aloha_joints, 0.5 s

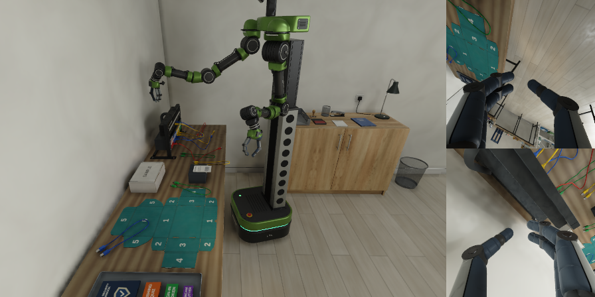R joints 0 52 55 -29 -78 -127, 795 -274 1183, 6 4 -100, -60 80 0, 23, tips 0 -21 145, 12 19 147, -12 19 146. L joints 33 -23 128 -28 -111 -35, 281 426 1021, 33 35 -88, -94 6 -33, 22, tips 0 20 146, 12 -19 147, -12 -19 147. Torso joints 805. Base. Camera 718 1599 1706, -20 -86 -46, -97 23 -1
[0.581, -0.401, 2.237, -0.495, -1.932, -0.612, 0.18, 0.000, 0.020, 0.146, 0.012, -0.019, 0.147, -0.012, -0.019, 0.147, 0.007, 0.906, 0.954, -0.508, -1.369, -2.223, 0.18, 0.000, -0.021, 0.145, 0.012, 0.019, 0.147, -0.012, 0.019, 0.146, 0.805, 0.000, 0.000, 0.000]

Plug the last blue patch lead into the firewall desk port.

[0.584, -0.400, 2.236, -0.495, -1.931, -0.614, 0.17, 0.000, 0.020, 0.146, 0.012, -0.019, 0.147, -0.012, -0.019, 0.147, 0.006, 0.906, 0.954, -0.509, -1.370, -2.222, 0.18, 0.000, -0.021, 0.146, 0.012, 0.019, 0.147, -0.012, 0.020, 0.146, 0.805, 0.024, 0.092, 0.002]
